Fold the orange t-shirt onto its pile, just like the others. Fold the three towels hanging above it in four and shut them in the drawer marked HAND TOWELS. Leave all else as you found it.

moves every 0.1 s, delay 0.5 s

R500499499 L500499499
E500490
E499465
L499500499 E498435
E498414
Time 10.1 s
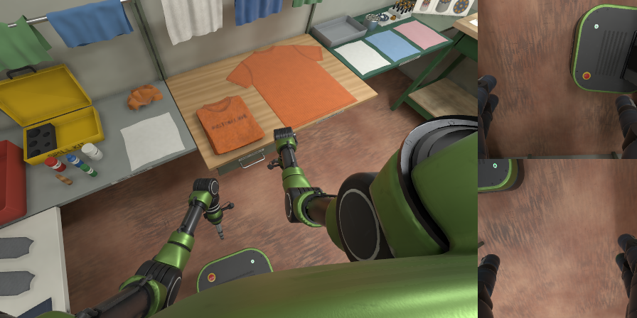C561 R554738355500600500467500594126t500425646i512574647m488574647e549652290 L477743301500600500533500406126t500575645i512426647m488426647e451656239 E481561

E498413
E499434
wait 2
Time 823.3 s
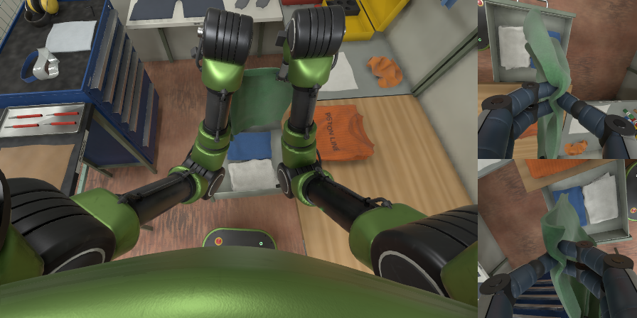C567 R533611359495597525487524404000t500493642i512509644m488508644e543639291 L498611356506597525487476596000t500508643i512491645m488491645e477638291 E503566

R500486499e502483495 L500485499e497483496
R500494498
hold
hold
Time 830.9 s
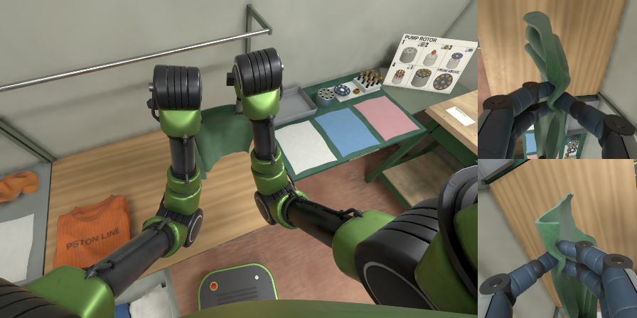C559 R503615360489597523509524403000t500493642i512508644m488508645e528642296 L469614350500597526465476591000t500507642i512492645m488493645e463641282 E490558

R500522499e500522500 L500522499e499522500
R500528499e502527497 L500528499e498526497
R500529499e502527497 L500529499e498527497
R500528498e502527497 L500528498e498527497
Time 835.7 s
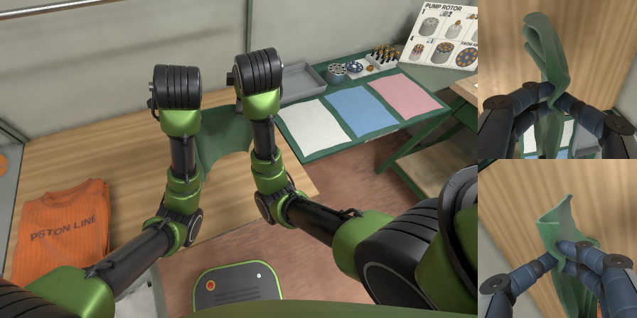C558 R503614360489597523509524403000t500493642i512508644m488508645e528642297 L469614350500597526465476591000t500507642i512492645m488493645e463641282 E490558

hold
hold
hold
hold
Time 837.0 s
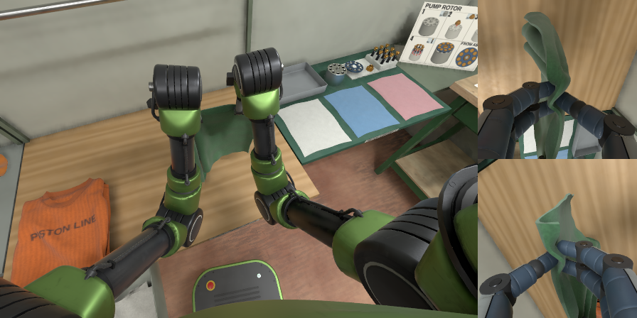C558 R503615360489597523509524403000t500493642i512508644m488508645e528642297 L469614350500597526465476591000t500507642i512492645m488493645e463641282 E490558

R506499507500504500500 L505499511500503500500
R508499510499505500500 L507499515499504500500
R510499513499506500500 L508500519499505500500
R513500515499507500500 L510499524500506500500m500510496
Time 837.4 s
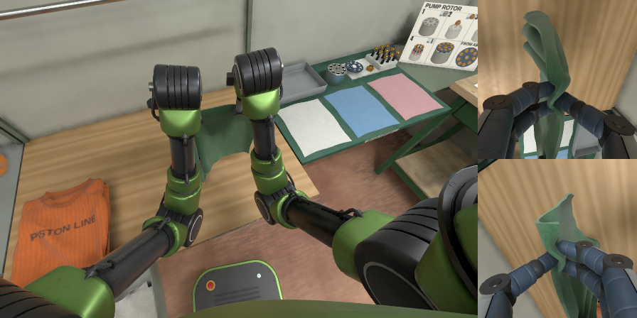C558 R503615361489597523509524403000t500493642i512508644m488508645e528642297 L469614350500597526465476591000t500507642i512492645m488493645e463641282 E490558

R514500517499508500500 L512499527500507500500i500511495
R516500519499509500500 L514499530499508500500
R518500521499510500500 L516500532499509499500t500488494
R519501522499511500500 L517501535499510499500
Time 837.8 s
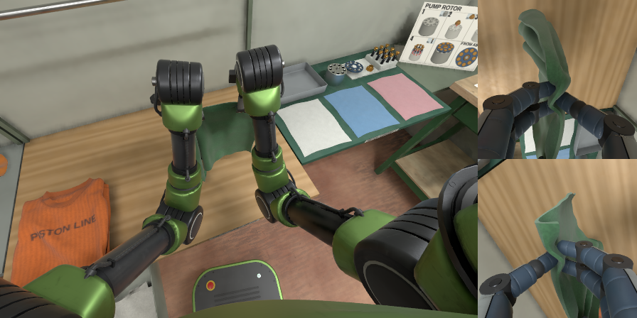C558 R504614363490597523506524403000t500493642i512508644m488508645e529641298 L471614353500597525467476592000t500507642i512492645m488493645e463640284 E490558

R520501523499511500500 L519501536499510499500
R520502522499511500500 L520501536499510500500
R521502522499511500500 L520501535500510500500
R520503520499511500500 L520502533500510500500
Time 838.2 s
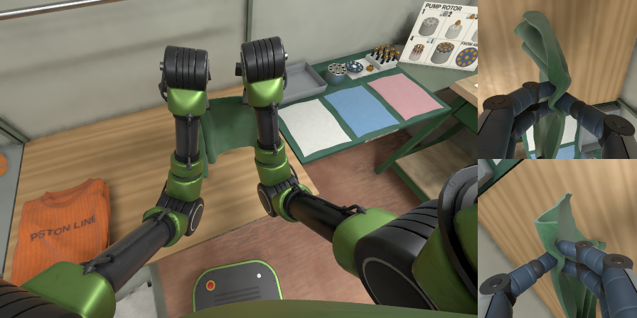C559 R509615369492597522496522402000t500493642i512508644m488508645e530639301 L475615364502597524476478594000t500507642i512492645m488493645e464636288 E490558

R519503518499510500500 L520503531500509499500
R517504516499508500500 L519504528500508499500
R517505514500507500500 L518504525500508499500
R516505512500506500500 L517505521500507499500
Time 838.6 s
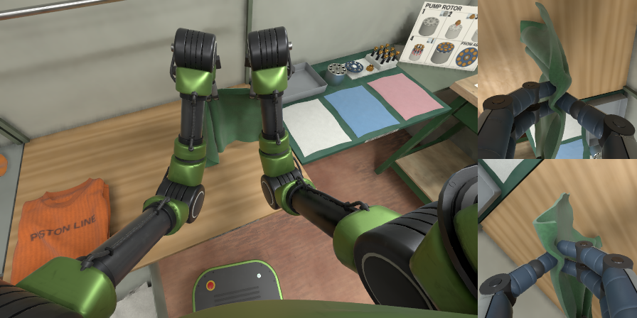C559 R516615378495598521483520403000t500493642i512508644m488508645e533637305 L482615377505598521487480597000t500507642i512492645m488493645e465630294 E490558

R515506510500505500500 L516505519500506500500
R514506508500504500500 L515506516500505500500
R513508506500503500500 L515506514500504500500
R512511504 L514509511500503499500
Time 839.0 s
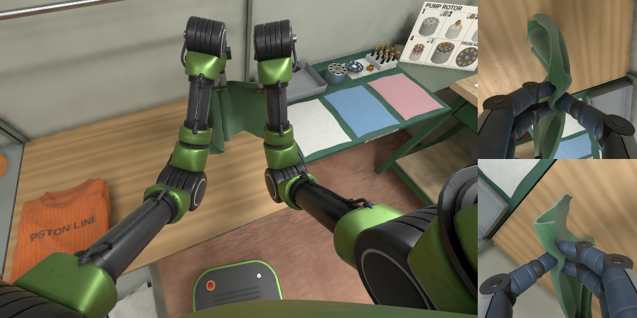C559 R523617385497598520472518406000t500493642i512508644m488508645e535635308 L489617388508598519498481598000t500507642i512492645m488493645e467624299 E490558

R511516502 L513512509500502499500
R510525499 L512519506
R510533496 L512526503500501500500
R508539491 L511535499
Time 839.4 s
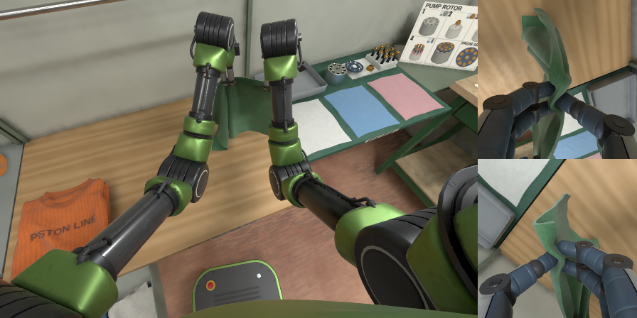C559 R529619389498598519466518408000t500493642i512508644m488508645e538635309 L494619395509598517505482598000t500507642i512492645m488493645e468619303 E490558

R506540488 L509542496
R502538484502500500500 L505541493501500500500
R499535481502500499500 L501539489
R495532477503500499500 L498534484502500499500
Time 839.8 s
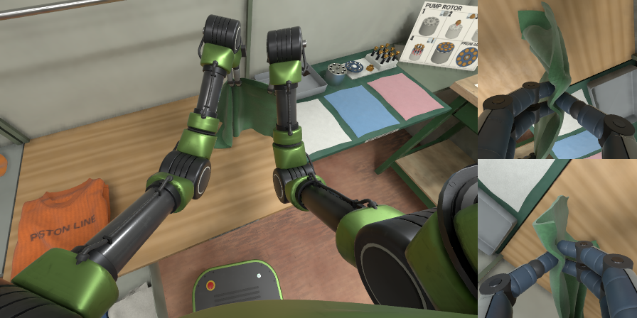C559 R533625391498598519464517408000t500493642i512508644m488508645e541637307 L500623400510598516509483598000t500507642i512492645m488493645e470617303 E490558

R493529474504500498500 L495531480503500499500
R491528472504500498500 L493529476504500499500
R490527470505500498500 L491528472505500500500
R489526469505500499500 L489527469505500500500
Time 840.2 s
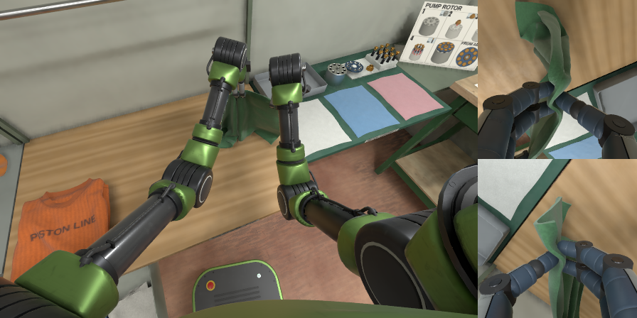C559 R536638388498598519464517408000t500493642i512508644m488508645e544645297 L503635400510598516509483598000t500507642i512492645m488493645e470622299 E490558

R488525467505500499500 L488526467505500499500
R488524467505500498500 L487525466505500499500
R488524468505500498500t500512494 L487526466506501499500
R488525469505500498500 L487525466506501499500
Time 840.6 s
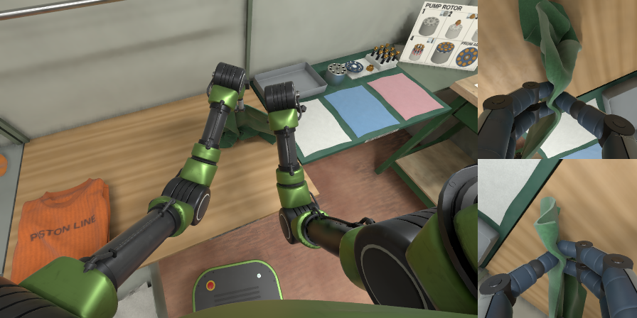C559 R534651379500597524465522409000t500493642i512508644m488508645e545652283 L503649394511598519509480598000t500507642i512492645m488493645e468632291 E490558

R489525469504500499500 L487526466505500499500
R490526470504500499500i500491496 L488526467505500499500
R491526471504500499500 L489527467504500500500
R491527471503500499500 L490528468504500500500
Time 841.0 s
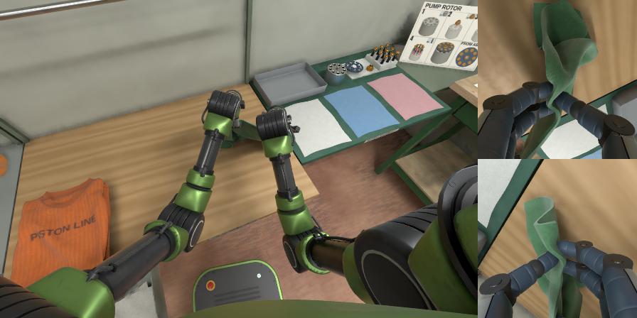C558 R530660369502595530465529411000t500493642i512508644m488508645e548657267 L499659383512596525509474596000t500507642i512492645m488493645e463644277 E490558

R491528470503500499500 L490528468504500500500
R491528470503500499500 L490529468504500499500
R491528469503500499500 L490529468504500499500
R490527469503500499500 L490528467504500499500
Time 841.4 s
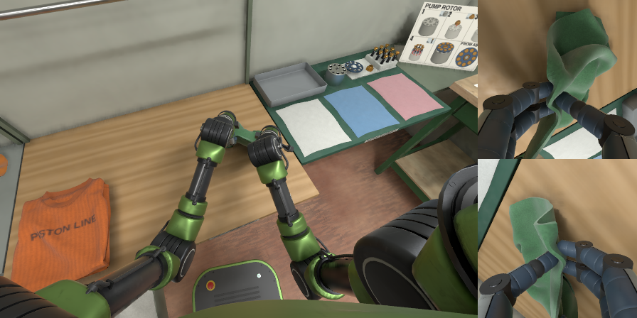C558 R527669358503594535466534412000t500493642i512508644m488508645e552659252 L494668372513594532509467594000t500507642i512492645m488493645e458653262 E490558

R491526470503500499500 L490527467504500500500
R491523471504500499500 L490524468504500500500
R492519472504500499500 L490521470504500500500
R492515474504500499500 L491516472504501499500
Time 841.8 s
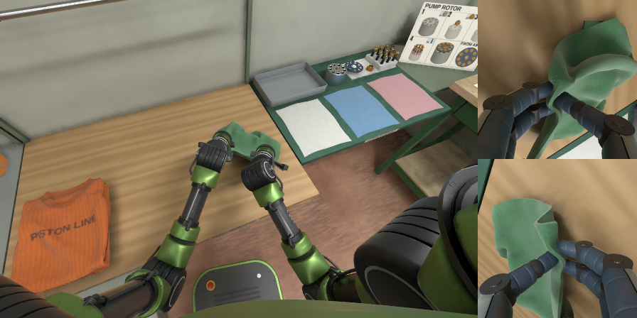C558 R523679348505592539466538414000t500493642i512508644m488508645e559659241 L491678361513592537509462592000t500507642i512492645m488493645e452657247 E490558

R493512477504500499500 L492512475504501499500
R494509480504500499500 L493509478505500499500
R494507482504500499500 L494507481505500499500
R495505485504500499500 L495505483505500499500
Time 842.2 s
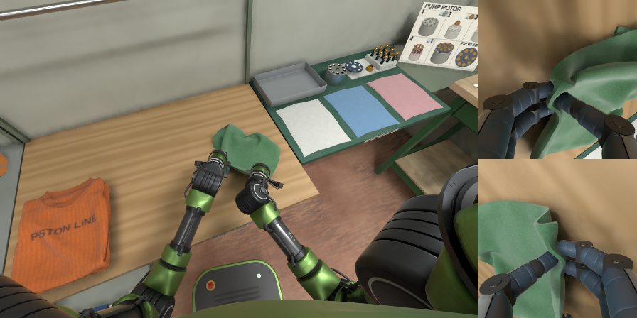C558 R520688338506590543467543416000t500493642i512508644m488508645e567657235 L487688350514590541508457590000t500507642i512492645m488493645e446659232 E490558

R496503487504499499500 L496503486505500499500
R497502489504499499500 L497502488504500499500
R498501492503500499500 L498501491504501499500
R499501494502500499500 L498501493
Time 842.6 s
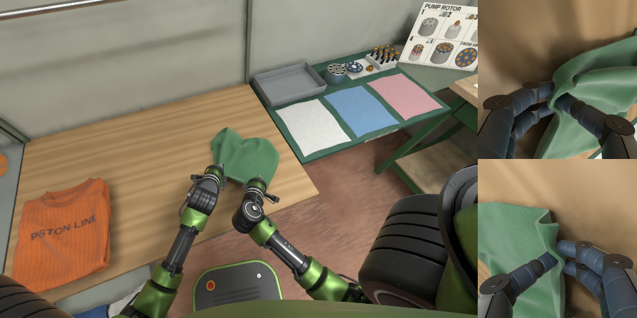C558 R518693330507587548468548418000t500493642i512508644m488508645e573656233 L484693341515588546508453588000t500507642i512492645m488493645e442659221 E490558

R499500496 L499500496502500500500
R499500497501500500500
hold
R500500499 L500500499
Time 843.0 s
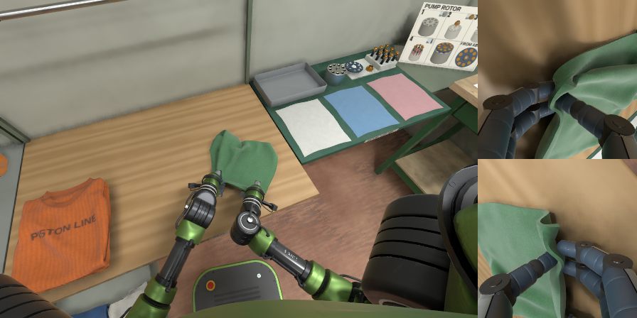C558 R516695325508585552469552420000t500492642i512508644m488508645e577655234 L483695336516585551508448585000t500507642i512492645m488493645e438658214 E490558

hold
hold
hold
R499499499 L499499499
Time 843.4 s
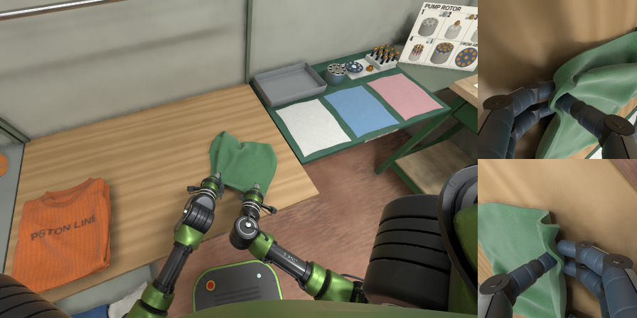C558 R516695324509584554469554422000t500492642i512508644m488508645e578655234 L483695335516583553508445583000t500507642i512492645m488493645e437657211 E490558

R498499498 L498499498499500500500
R496498497499500500500 L496498497498499500500
R494497496498500500500 L494497495497498500500
R491496495496500501500 L491496494496497501500
R489496493496500501500 L488496493496497501500
R487496492495500502500 L486496492495497501500
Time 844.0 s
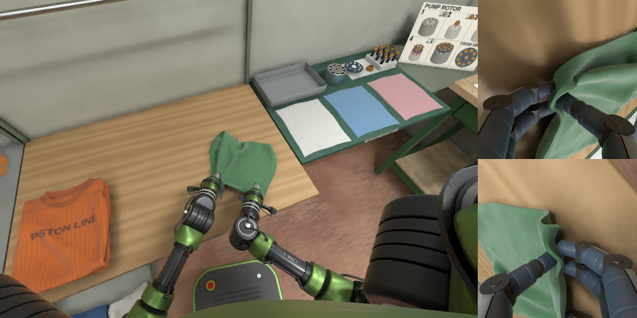C558 R515695324509584554469554422000t500492642i512508644m488508645e578655235 L482695334516583553508445583000t500507642i512492645m488493645e437657211 E490558

R485497491495500502500 L485497491495496500500
R484497491495500502500 L484497490495496500500
R483497491496499501500 L483497490495496500500
R483498490496499501500 L483498490496495500500
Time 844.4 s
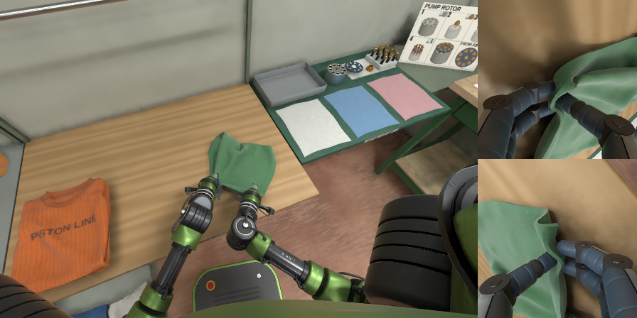C558 R514694323509585552469552420000t500492642i512508644m488508645e578655236 L480694333515585550506448585000t500507642i512492645m488493645e437657210 E490558

R483499490497499501500 L483498490496495500500
R483499490497499502500 L483499490497495501500
R482500490497499502500 L482499490497496500500
R482501490497498502500 L482501490498495500500
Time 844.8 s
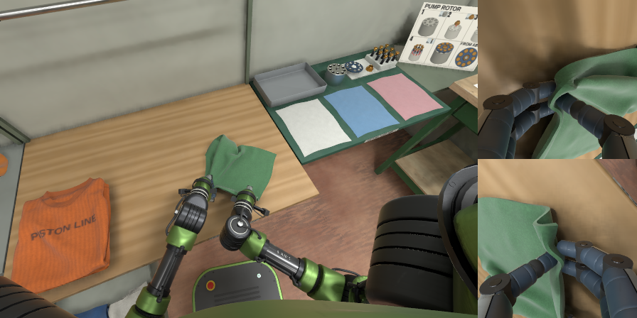C558 R508693319506588547468546417000t500492642i512508644m488508645e575656238 L474693330513588545502454589000t500507642i512492645m488493645e437656208 E490558

R481501490 L481501490498495500500
R482502490498498501500 L481502490498495500500
R481502490498498501500 L481502490498495500500
R482503490498498501500 L482503490498495500500
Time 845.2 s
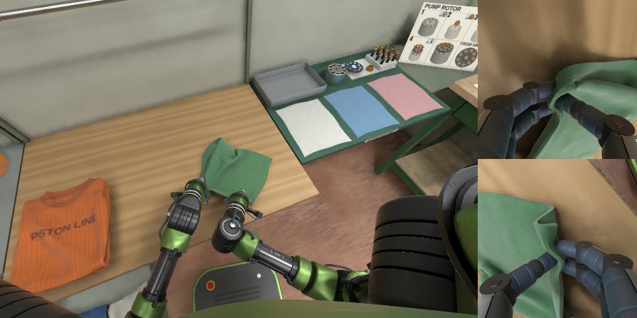C558 R502693316504590543469542415000t500493642i512508644m488508645e572657241 L468693326510590542497458591000t500507642i512492645m488493645e438656205 E490558

R483503490499498501500 L483503491499496500500
R486503492499498501500 L485503492499496500500
R488502493 L488502494
R492501495499499500500 L492501496500498500500
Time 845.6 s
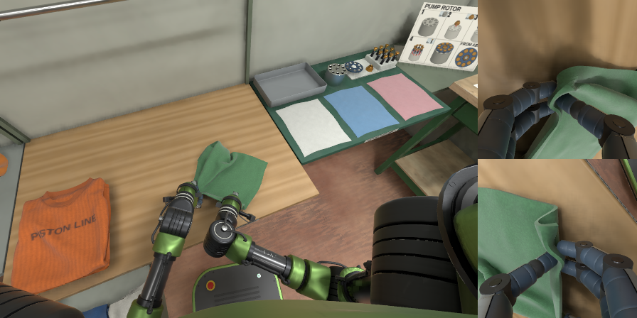C558 R495694313502591541470540413000t500493642i512508644m488508645e569658244 L462694323508591540491461592000t500507642i512492645m488493645e438654201 E490558

R495501497 L495501497
L497500498500499500500
R499500499
hold
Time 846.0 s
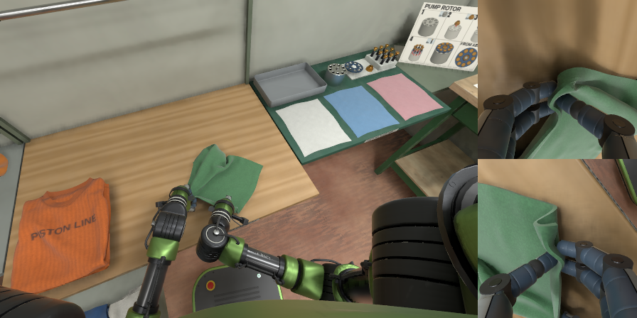C558 R489695309500592540472538412000t500493642i512508644m488508645e566658246 L456695320507592539486462592000t500507642i512492645m488493645e440653197 E490558

hold
hold
hold
hold
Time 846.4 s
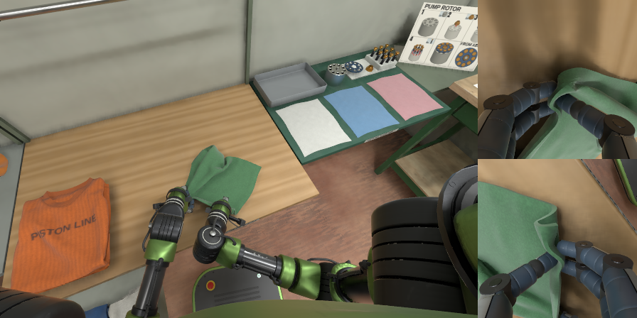C558 R487695309500592539472538412000t500493642i512508644m488508645e564659247 L454695319506592539485462591000t500507642i512492645m488493645e441653196 E490558

R502499500 L501500500
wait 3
R500500498t500510495i500492497m500491496 L500499498
R500499497501500501500t500509496i500494498m500493497 L500498497t500493497i500506497m500505497
R500498497t500505498i500497499m500496498 L500498496t500502501i500498500m500498500
R500498496t500496501i500503501m500503501 L500498496t500509503i500492502m500492502
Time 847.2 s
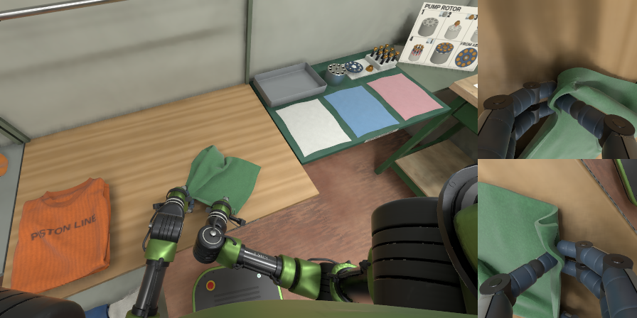C558 R487695309500592539472538412000t500493642i512508644m488508645e564659247 L454695319506592539485462591000t500507642i512492645m488493645e441653196 E490558

R499498496t500488503i500510502m500510502 L500498496t500514504i500489502m500489502
R499498496t500490503i500508502m500509502 L500498497
R499498497t500486502i500513501m500513501 L500498497t500511501i500490501m500490501
R499498497t500495500i500505500m500505500 L500498496t500503500i500497500m500497500
R499498496t500491500i500509500m500509500 L500498496t500507499i500493499m500493499
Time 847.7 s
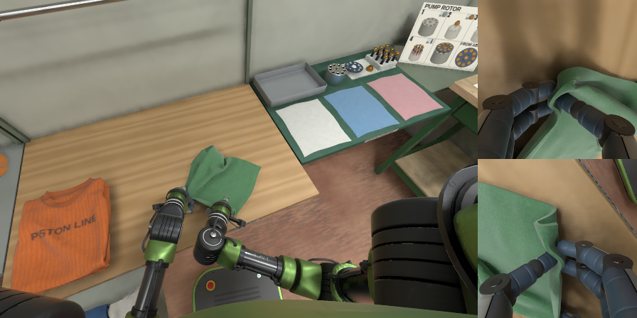C558 R487695308499592540472538412000t500492643i512509645m488509645e565659246 L454695318506592539485462591001t500508643i512491645m488490645e440652195 E490558

R499498496 L500497496
R499497496 L500497496t500504500i500495500m500495500
R499496495499500500500 L500496494
R498492492 L500493491499500500500
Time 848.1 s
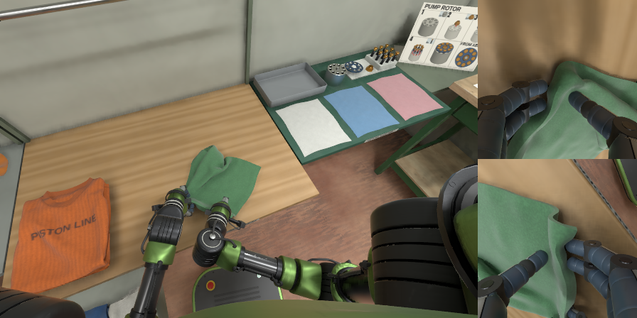C558 R487694307499592540472538412020t500481646i512518647m488518647e565659247 L454694317506592539485462591023t500521646i512481647m488480647e440652194 E490558

R497489489 L500489489
R497486490498500501500 L500485491498500500500
R499484493 L500484493497500500500
R500482497497500501500 L500482497497500500500
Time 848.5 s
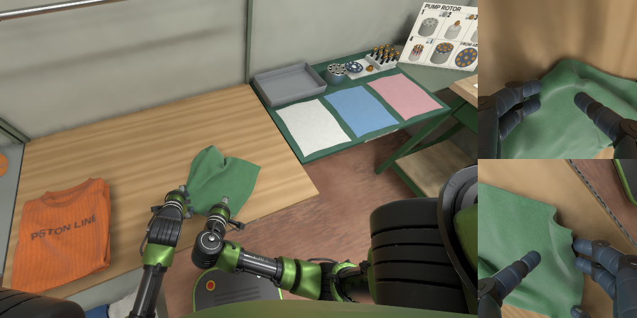C558 R486693306499592540472538412037t500473646i512526647m488526647e565659247 L453693316506592539485462591036t500527646i512474646m488474646e440652193 E490558

R500482499496500501500 L500482499496500499500
R500482501496500501500 L501482501496500499500
R501483501495500501500 L501482501495500499500
R501483501495500501500 L500483501495500499500
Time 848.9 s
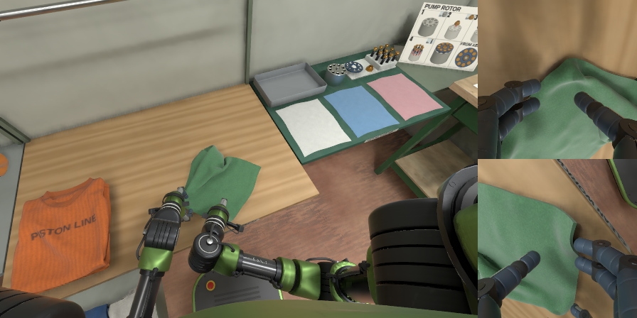C558 R485690302499592538472536411037t500472646i512527647m488527647e564659248 L453690313506593537485464592037t500528646i512474647m488473647e439650191 E490558

R501483501494499502500 L500483501494500499500
R501484501494500502500 L500484501494500499500
R501485501495500502500 L501485501494500499500
R501489501496500501500 L501489501495500500500
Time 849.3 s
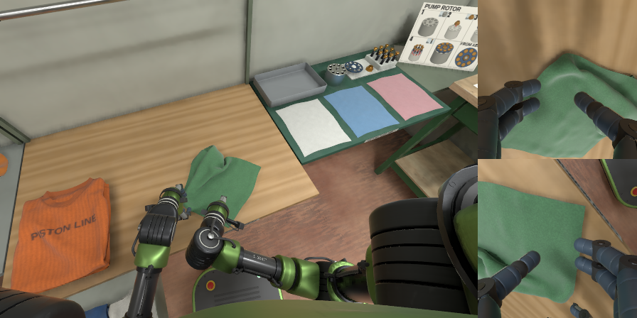C558 R485683302498594534471532410037t500472646i512527647m488527647e563659248 L453683312507594533484468594037t500528646i512474647m488473647e440651193 E490558

R500493500497500501500 L501493500
L500496500498500500500
R500498499 L500498499
hold
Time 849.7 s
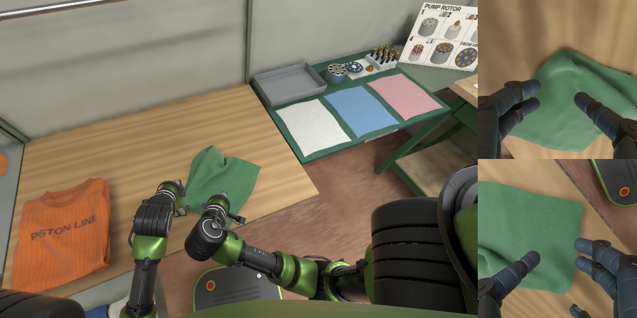C558 R485678302496596527471525407037t500472646i512527647m488527647e560659248 L453678313508596526484475596037t500528646i512474647m488473647e442654199 E490558

hold
hold
R501498500 L501498500
R501493499e500493500 L501493500e500493500
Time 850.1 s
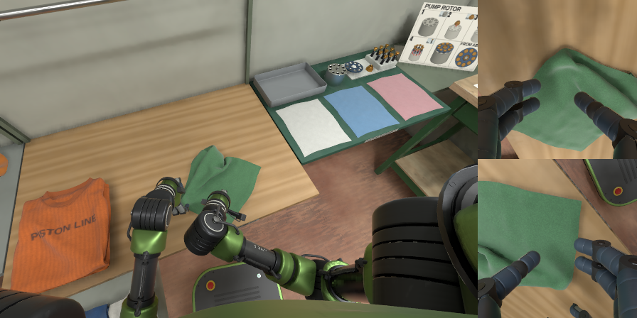C558 R485675302494597524471521407037t500472646i512527647m488527647e558659248 L453675313508597523484479596037t500528646i512474647m488473647e442655203 E490558

R501485499e500485500 L500485499e500485499
R500477499e500478500 L500477499e500478499
R500471499e498475501 L500471499e500476501
R500470499e498475501 L501469499e500475502
R500472500e499475500 L501472499e500475501
R501475500e500475500 L500475500e500475500
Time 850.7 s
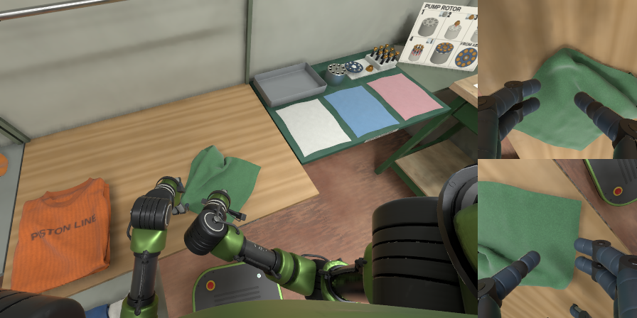C558 R485675302494597524471521407037t500472646i512527647m488527647e558659248 L454675313509597522484479597037t500528646i512474647m488473647e443655203 E490558

R501474500e500475500 L500474500e500475500
R501475499e500475500 L500474500e500475500
R500475499e500475500 L501474499e500475499
R500475499e500475500 L501475499e500475499
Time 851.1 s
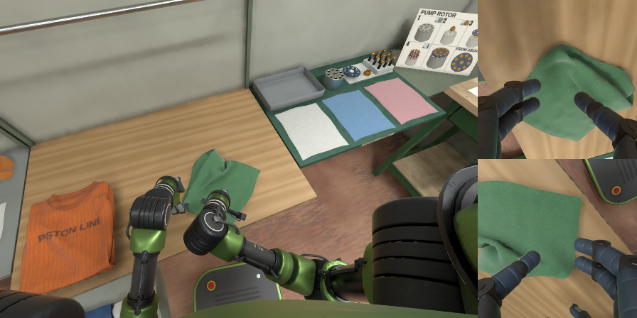C558 R485674302494597524471521407037t500472646i512527647m488527647e558659248 L453674313509597522484479597037t500528646i512474647m488473647e443655204 E490558

R500475499e500475500 L501475499e500474499
R500477499e501474500 L500477499e500474498
R501482499e503476499 L500482499e500475496
R501490499e503484499 Le500484497
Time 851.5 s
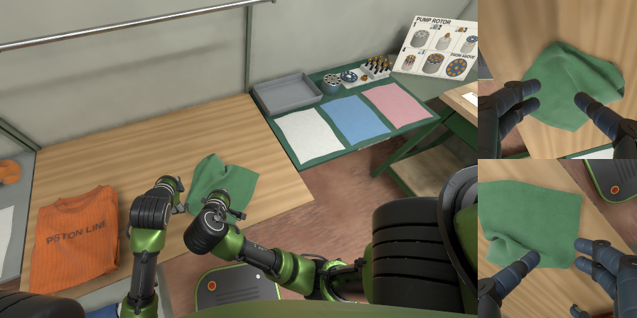C558 R485673302494597524471521407037t500472646i512527647m488527647e558659248 L453673313509597522484479597037t500528646i512474647m488473647e443656204 E490558

hold
hold
hold
hold
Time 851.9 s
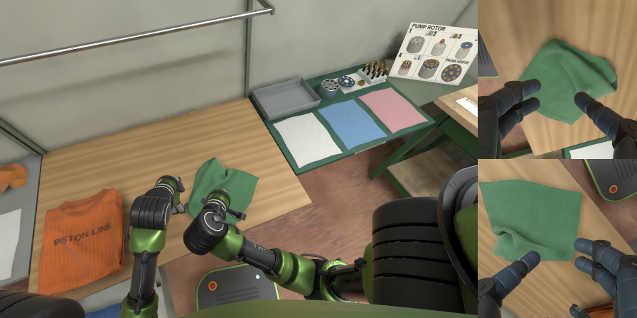C558 R485674302494597524471521407037t500472646i512527647m488527647e558658248 L453674313509597522484479597037t500528646i512474647m488473647e443654204 E490558

hold
B499497502
B498492506
B497485510
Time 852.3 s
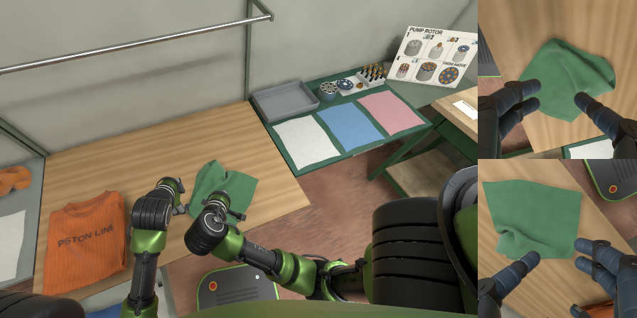C558 R485675302494597524471521407037t500472646i512527647m488527647e559659248 L453676313509597522484479597037t500528646i512474647m488473647e443655203 E490558

B496478515
B495471519
B494465523
B493459527
B492454531
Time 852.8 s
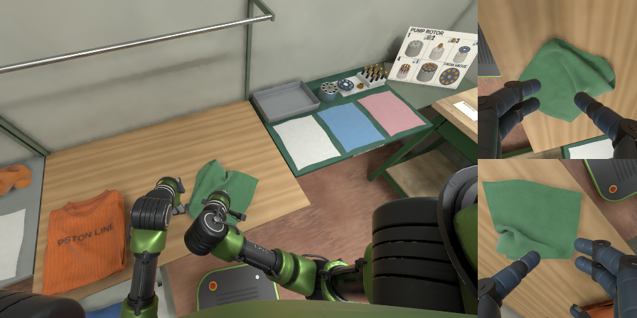C558 R486675302495597524471521407037t500472646i512527647m488527647e560659248 L454676313509597522484479597037t500528646i512474647m488473647e444655203 E490558

B492449535
B491444538
B491440540
R502499500 B490437543
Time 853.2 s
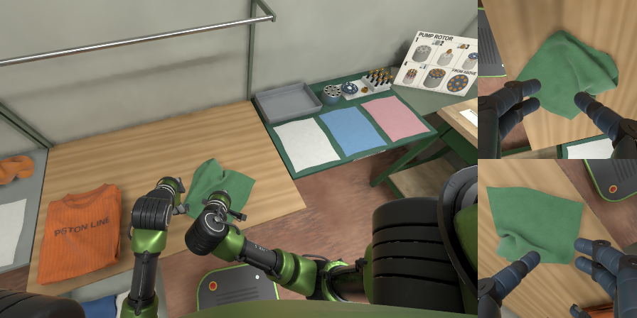C558 R486675302494597524471521407037t500472646i512527647m488527647e560659248 L454675313509597522484479597037t500528646i512474647m488473647e443655203 E490558

L502499500 B490434545
B489431547
B489429548
B489428548
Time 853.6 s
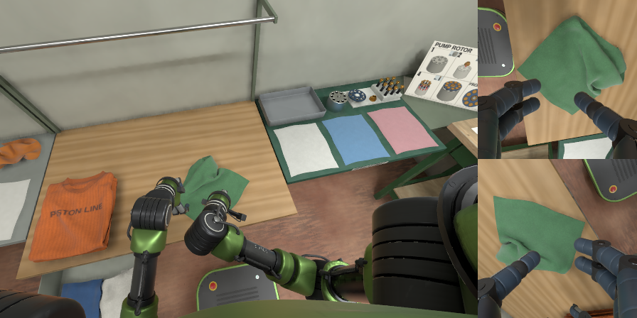C558 R486675302495597524471521407037t500472646i512527647m488527647e562659249 L454675313509597522484479597037t500528646i512474647m488473647e447655202 E490558

B490428548
B490428549
B489428549
B489430548
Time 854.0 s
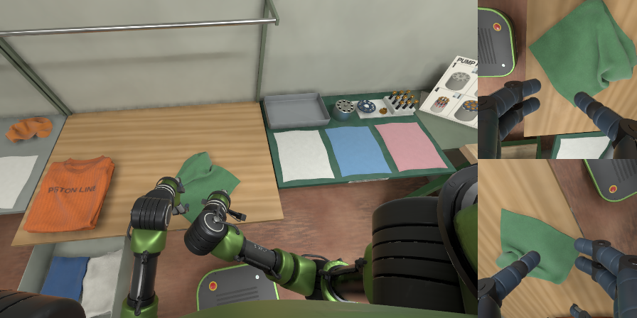C558 R485675303494597524471521407037t500472646i512527647m488527647e559659248 L454675313509597522484479597037t500528646i512474647m488473647e443655203 E490558

B489432546
B490434544
B490437542
B491442540
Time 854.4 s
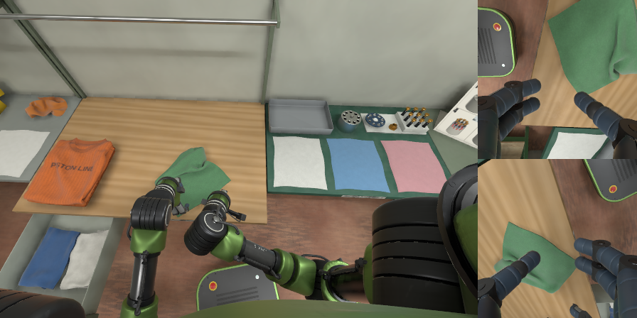C558 R485675303494597524471521407037t500472646i512527647m488527647e558659249 L453675313509597522484479596037t500528646i512474647m488473647e442655204 E490558

B491446537
B492451533
B493456530
B494461526
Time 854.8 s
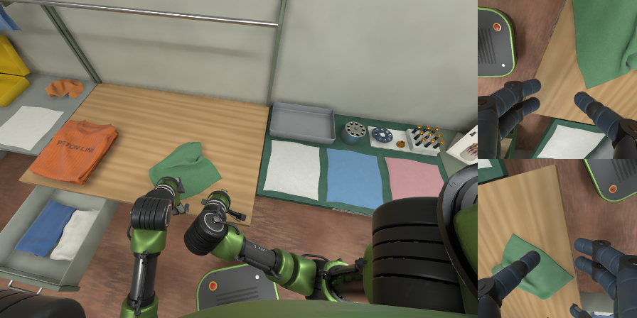C558 R485675303494597524471521407037t500472646i512527647m488527647e558659249 L453675313508597522484479596037t500528646i512474647m488473647e442655204 E490558

B494467522
B495473518
B496480514
B497487510
